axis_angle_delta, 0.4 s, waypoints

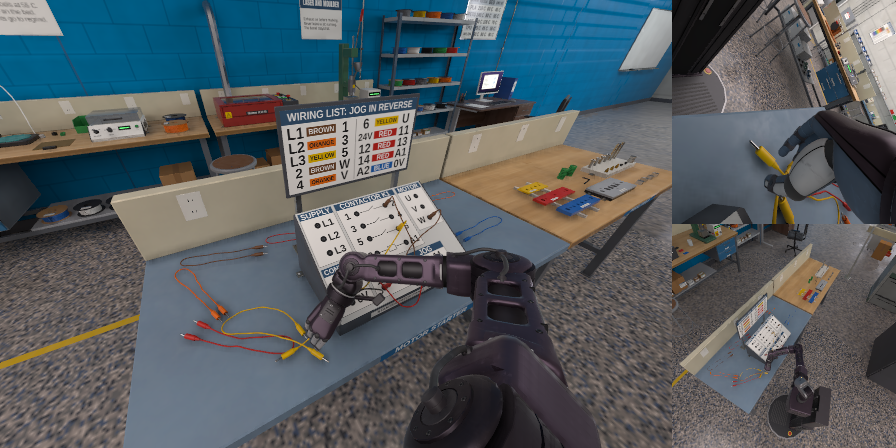R 374 -262 47, 24 8 -97, -28 96 1, 15, tips 13 20 104, 13 58 106, 6 36 63, -8 34 56, -18 33 50. Base. Head -43 35. Camera 115 -64 609, 60 -56 -58, -69 -73 0

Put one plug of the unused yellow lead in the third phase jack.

position: -0.2 1.0 -0.8; rotation: 0.03 -0.99 0.15 1.1; gripper: 1.4; thumb: 0.0 0.1 0.0; index: 0.0 0.0 0.0; middle: 0.0 0.0 0.0; ring: 0.0 -0.1 0.0; little: 0.0 0.0 0.0
base: 0.0 0.0 0.0
head: 0.2 0.1
